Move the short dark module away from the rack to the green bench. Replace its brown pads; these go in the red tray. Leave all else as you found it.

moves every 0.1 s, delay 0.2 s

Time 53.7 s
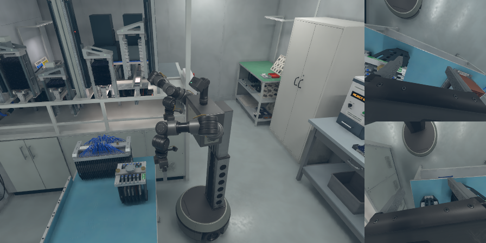C531 R477725596500600500528500404110e449645651 L471731486500600500529500404110e532648482

hold
R500498500 L500498500
R500492500e500492500 L500492500e500493500
R500485500e500485500 L500485500e500485500
R501478501e500479500 L500478501e500478500
R501473501e501476501 L501473501e501475502
R500473501e502475502 L501472501e501475502
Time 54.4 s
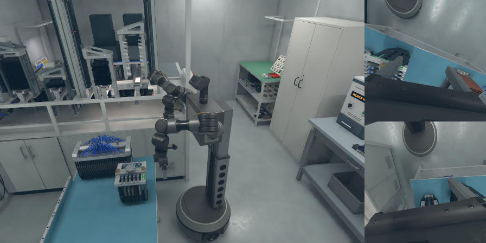C531 R477720596500600500528500404110e449640651 L471726486500600500529500404110e532643482

R500477500e501477501 L501476500e500478501
R500479500e500479500 L500479500e500479500
R500479500e500479500 L499480500e499479500
R500480500e499479500 L499480500e499479499
R500480500e499479499 L500479500e500479499
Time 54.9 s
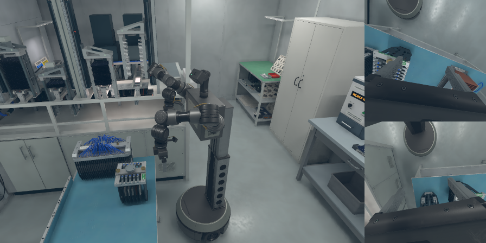C531 R477707596500600500528500404110e450627652 L471713486500600500529500404110e533631483

R500478501e500478500 L501478500e500478500
R500478501e500478500 L501478501e500478500
R500480500e499479499 L500480501e500479499
R500485500e497483497 L500485500e499482498
Re498490498 L500493500
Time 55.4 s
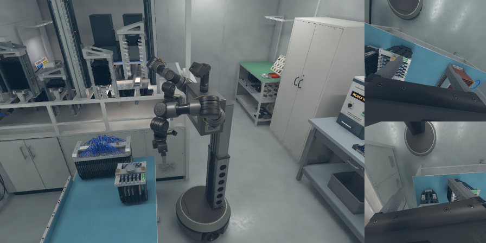C531 R477696596500600500528500404110e449616652 L471702486500600500529500404110e533619482

hold
hold
hold
hold
hold
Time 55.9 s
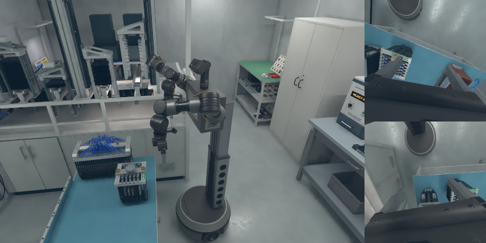C531 R477695596500600500528500404110e449614651 L471700486500600500529500404110e532617482

B502500501
R500499500 B512500504
B527500510
B542501515
B551501518
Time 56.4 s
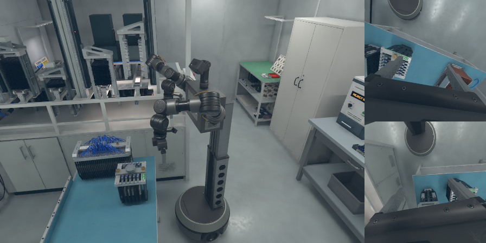C531 R474694594499600500530500405110e443614648 L470699484499600500530500405110e529617480

B555501518
B554501518
B547501517
B535500512
B521500506
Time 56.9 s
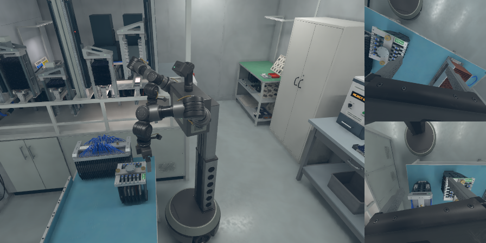C531 R444695577501600500537500407110e415614632 L448701467501600500537500407110e512617470

hold
hold
hold
hold
hold
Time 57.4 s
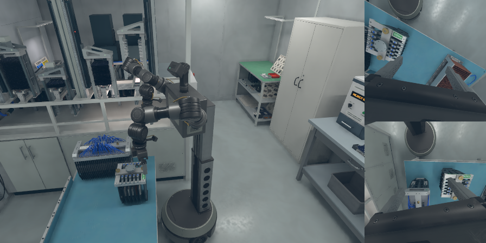C531 R444694577500600500537500407110e410614629 L448700467500600500537500407110e509617468

hold
hold
hold
hold
hold
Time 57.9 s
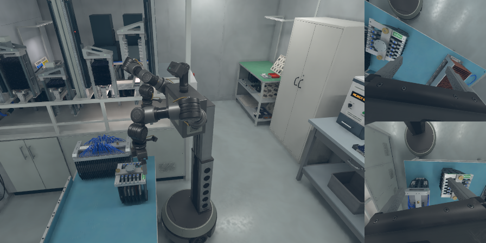C531 R443694576500600500537500407110e410614629 L448700466500600500537500407110e509617468

hold
L499500499
L501499498
L504497497501500501500
L507495496501500502500
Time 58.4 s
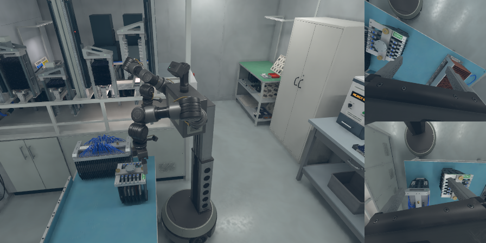C531 R443694576500600500537500407110e410614629 L448700466500600500537500407110e509617468

L509494495501500503500
L510493493502500504500e519500498
L511493492503500504500e522500498
L513492491503500505500e525502497
L514493491503501505500e528506495
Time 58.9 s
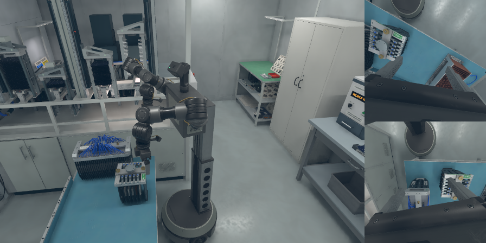C531 R443694576500600500537500407110e410614629 L452697463494600503537505407110e518617467

L516493492504501506500e530508495
L517493493505502507500e533510495
L517494494505503508500e534513494
L516496495506504509500e534517494
L515498497506504510500e534521494
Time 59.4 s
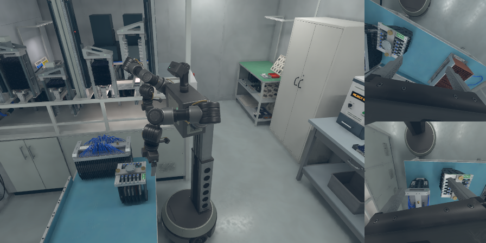C531 R443694576500600500537500407110e410614629 L460694459483598511533517407110e534622464

L513500499507505511500e534525494
L511501502507507512500e531528493
L508503505507508513500e529532493
L504503508508510514500e524536492
L500504512508512515500e520539492
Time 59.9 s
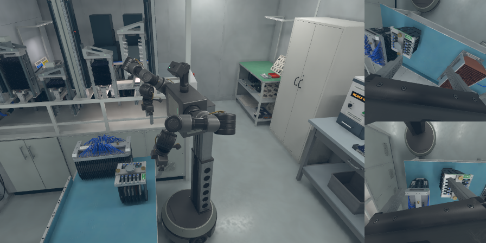C531 R443694576500600500537500407110e410614629 L467694459463589528515535408110e551636460

L495504515507513516500
L490503519507514516500
L486502523506517517500
L483504525505519518500
L479512524502521519500e485545489
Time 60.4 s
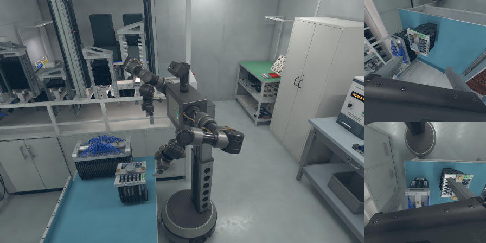C531 R443694576500600500537500407110e410614629 L464695467451573547484546412110e557658455

L474521524499522519500e476547488
L470526528496524519500e467544489
L466524533494526520500e460535489
L463520538493528520500e452528492
L463516543491529520500e447520494
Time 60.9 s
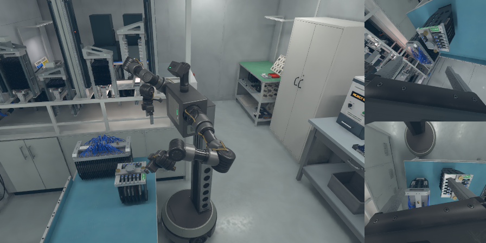C531 R443694576500600500537500407110e410614629 L450705481452557567436530429110e544679450

L465512546490530520500e444510496
L468509547488530520500e442503498
L471506546487530520500e442495501
L474505545486531519500e442488506
L477504541485530518500e444480508
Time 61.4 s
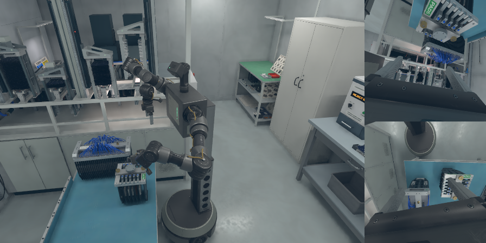C531 R443694576500600500537500407110e410614629 L432711504472557577404490472110e514684449

L480503538483530518500e446474511
L484502533483530517500e450469512
L487502527482530516500e454464516
L490503521482528515500e461461519
L491501514482527513500e466458520
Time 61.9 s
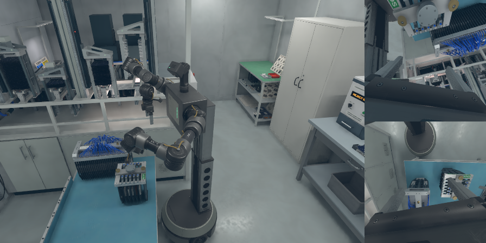C531 R443694576500600500537500407110e410614629 L423713522493573568413462532110e487671455

L492501508481526512500e469458523
L493499503482524510500e474458524
L494498499482522509500e480458524
L494496494483520507500e484460524
L495495491483519506500e487463524
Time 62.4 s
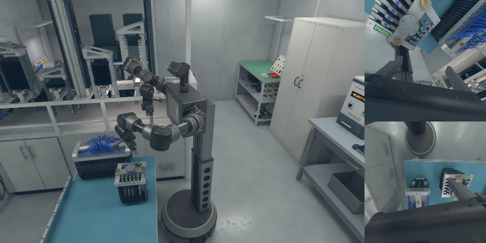C531 R443694576500600500537500407110e410614629 L418713526501592539450467580110e473649466

L495494489484517505500e490465524
L496493488485515504500e493468522
L496492487486513503500e495472520
L496491488488511503500e497475519
L497492489490509502500e499479516
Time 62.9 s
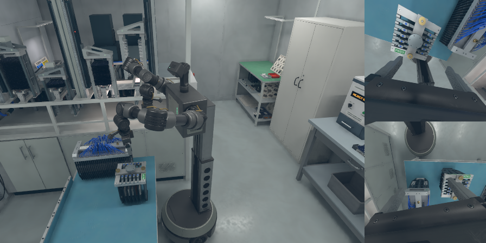C531 R443694576500600500537500407110e410614629 L416710520502599516474485596110e468632478

L498493490491507502500e500483513
L499494491493506501500e500487511
L499495494495504500500e500491508
L499496496497502500500e500494505
hold
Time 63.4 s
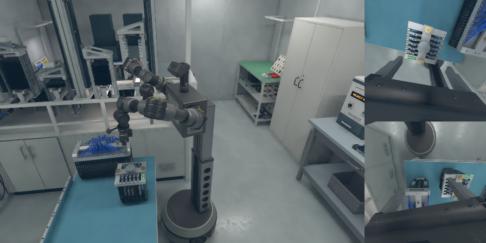C531 R443694576500600500537500407110e410614629 L415707515500600501487499599110e468624484

hold
hold
R500504501499502499500 L500504500500500500480
R500510503499504499500e495501506 L500509500
R498519507497507497500e491505510 L500518500
R496528510496511496500e481515512 L500526500
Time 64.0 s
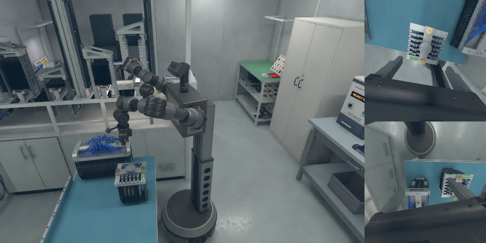C531 R443696577501600499535499406110e409614630 L415708515500600500488500599096e467624484

R495540514494515494500e469532514 L499536499
R494549516492519492500e464543516 L498541499
R493557518491522491500 L498540499
R493560519491524491500 L499533499
R495560520490524491500 L500525500
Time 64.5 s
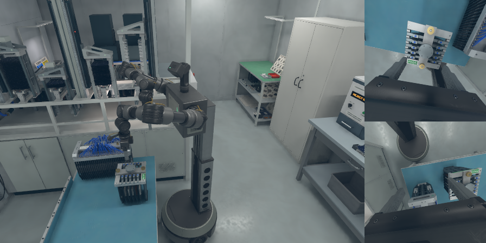C531 R441714583509599488510487401110e394631637 L415724514501600500488500599090e462634482

R495557520490523491500 L501517500
R495552518492521492500e479561532 L501511500
R495544515493518493500e489539528 L501506501
R495533512495514495500e493526526 L500502500
R495525512496511495500e494529534
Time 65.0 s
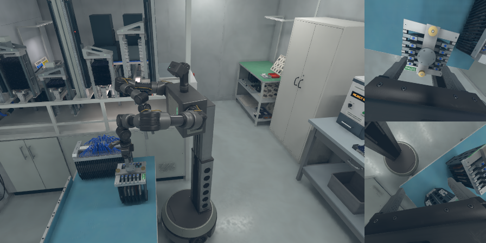C531 R438744592516594468468474409110e381661651 L414734514500600500488500599090e460640480

R492523516496512491500e496539554
R488525523495515488500e503544574 L500500501
R484532533494518483500e516553598
R481534538493521481500e532553606
R479538540493523480500
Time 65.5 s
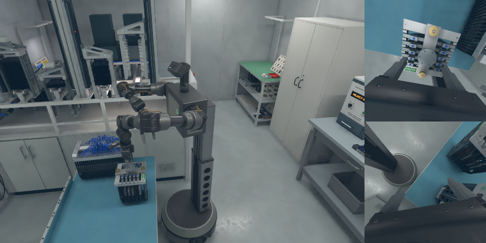C531 R434758601521588456443475422110e382682683 L415735514500600500488500599090e460641480

R480536538493523480500
R483532532494520483500 L502500498
R485526525495516486500
R489518517496512490500
R492513512498508493500
